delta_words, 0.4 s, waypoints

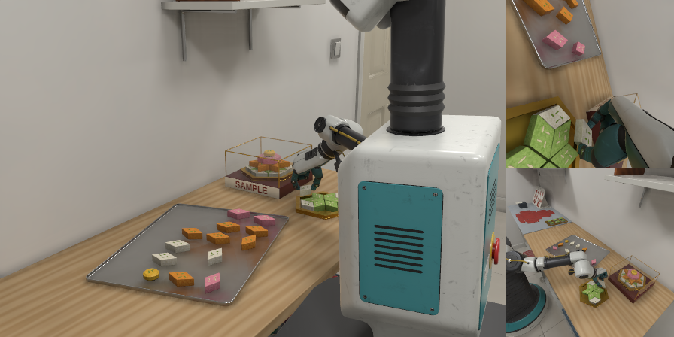R 148 559 1503, 3 90 44, -100 0 7, 16, tips 15 25 125, 15 69 126, 6 44 66, -10 41 59, -21 41 53. Base. Camera 610, -1 32 95, 100 2 0

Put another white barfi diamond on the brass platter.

R right 1 down 14 near 1 ccw 1 tipleft 1 close 15t499506499i501494499m500500500r499500501l501500501 B500500500
